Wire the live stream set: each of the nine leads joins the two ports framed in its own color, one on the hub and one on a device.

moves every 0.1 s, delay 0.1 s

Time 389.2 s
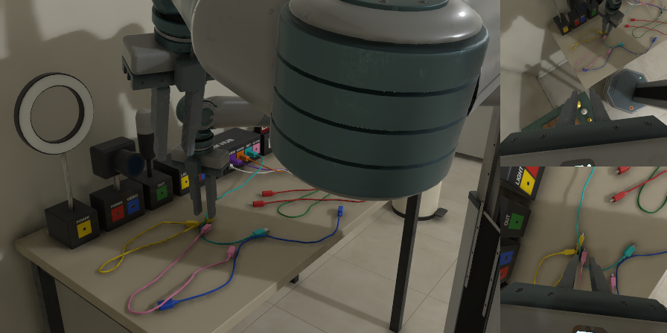C524 R475654523503600507591501458027e543596566 L475568416485594531590500545028e518518318

R492508481
R492513481500501499500
R495518486
R499519495
R503517505
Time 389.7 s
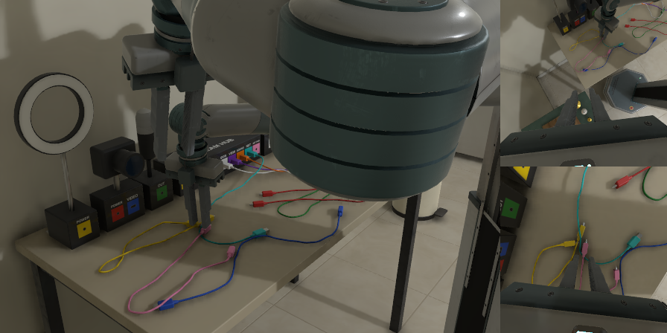C524 R472658517504600507590500457024e539598560 L475568416485594531590500545028e518518318

R506513512e506499508
R507508515
R507505514
R506503511
R504501508
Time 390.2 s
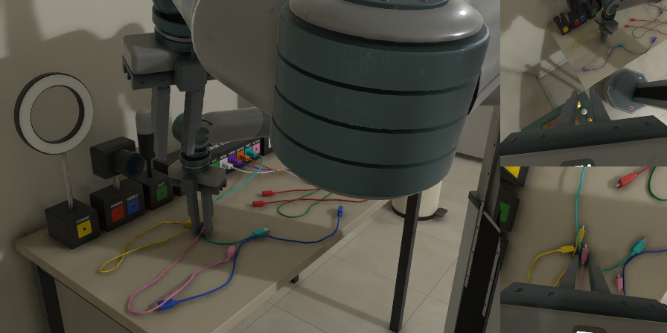C524 R473664520504600507590500457024e542598562 L475568416485594531590500545028e518517318

hold
hold
hold
R501499501500500500476
hold
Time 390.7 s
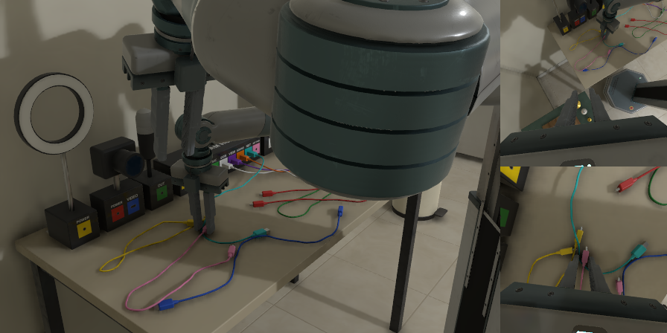C524 R474664522504600507590500457024e543598563 L475568416485594531590500545028e518517318

hold
hold
hold
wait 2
R497497491
R493492483
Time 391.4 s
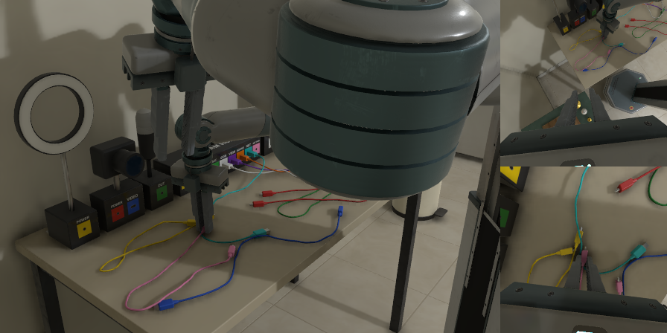C524 R474664522504600507590500457013e543598564 L475568416485594531590500545028e518517318

R490480475500497501500
R490466477500494501500
R497455493500489500500e483489506
R508451516500485500500e492484526
R519463543500482500500e509481548
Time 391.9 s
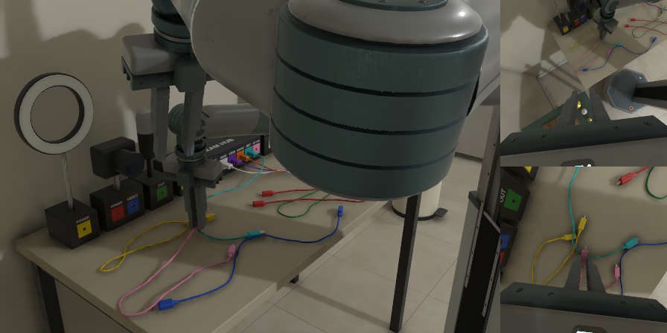C524 R471655515503600508593500462013e538597559 L475568416485594531590500545028e518517318

R528478561500480499500e525479561
R533493571500478499500e535476568
R534499574500476499500e540471569
R534501574500474500500e543465568
R534501574500473500500e544458565
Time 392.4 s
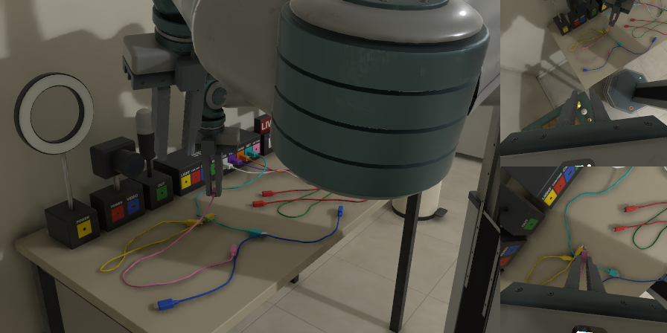C524 R481646538500600508600501491013e548588584 L475568416485594531590500545028e518518318

R534501573501473500500
R534501573501473500500
R534501573501473500500
R534501573500473500500
R534501573500474499500
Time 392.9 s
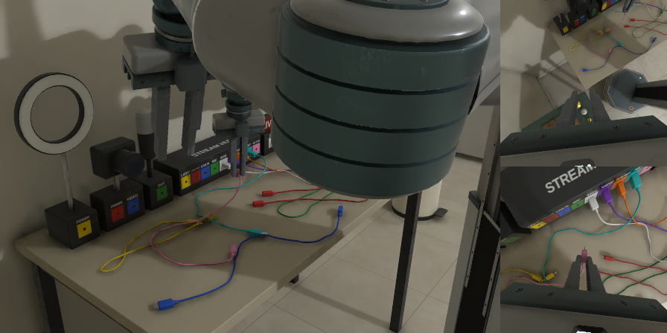C524 R495647568497600508595501530013e568568610 L475568416485594531590500545028e518518318

R533501573500475500500
R533501573500477500500
R533501573500478500500
R532502572501480500500
R529504569501482500500
